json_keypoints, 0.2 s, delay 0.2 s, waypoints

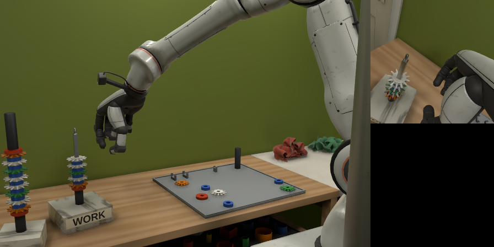R 610 354 182, 0 15 -99, 98 17 3, 30, tips 23 31 156, 23 102 158, 9 62 105, -14 57 94, -30 55 84. Base. Camera -384 588 448, 89 -42 -19, -43 -90 -1
{"arm": {"points": [610.3, 336.2, 300.5, 585.6, 350.1, 181.2, 634.7, 358.8, 182.5], "thumb": [22.6, 30.9, 156.1], "index": [23.0, 102.4, 157.8], "middle": [9.1, 61.9, 105.5], "ring": [-14.1, 57.2, 93.9], "little": [-30.3, 55.4, 84.3]}, "base": [0.0, 0.0, 0.000]}

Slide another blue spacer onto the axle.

{"arm": {"points": [604.8, 241.0, 282.9, 580.0, 254.6, 163.7, 628.9, 263.2, 164.9], "thumb": [23.5, 30.9, 155.9], "index": [23.1, 101.8, 157.5], "middle": [9.2, 61.3, 104.8], "ring": [-14.2, 57.4, 93.6], "little": [-30.5, 55.6, 84.1]}, "base": [-0.6, 0.7, 0.000]}
